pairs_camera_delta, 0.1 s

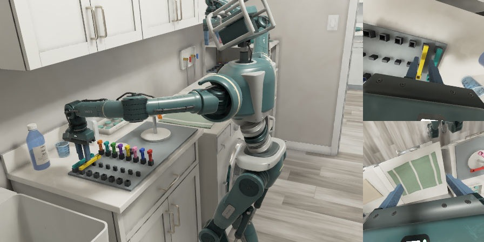R 165 -432 1742, 6 93 37, -53 35 -77, 110. L -397 148 1316, 6 92 38, -89 -12 44, 26. Base. Camera 680, -6 -93 -37

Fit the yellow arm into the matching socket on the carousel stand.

L: position x=+1 y=+9 z=+5 rotation rx=+0.0 ry=+0.4 rz=+0.1 | base forward=+0 left=+0 turn_left=+0.0
